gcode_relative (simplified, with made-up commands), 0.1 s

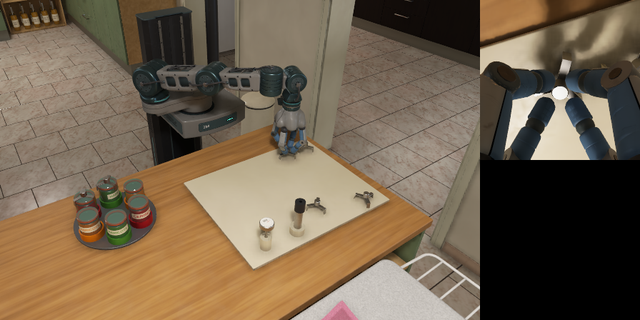R 494 135 52, 0 0 -100, 89 45 0, 22, tips 0 -20 158, 21 0 158, 0 21 158, -21 0 158. Base. Camera 1382 -676 847, -67 46 -58, 56 83 0

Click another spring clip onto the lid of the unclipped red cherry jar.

G91 G1 X0.0 Y0.0 Z0.0 A0.0 B0.0 C0.0 S0.0
M100 (thumb) 0.0 -0.3 -2.7
M100 (index) -1.9 0.0 -3.8
M100 (middle) 0.0 -0.8 -3.8
M100 (ring) 1.9 0.0 -3.8
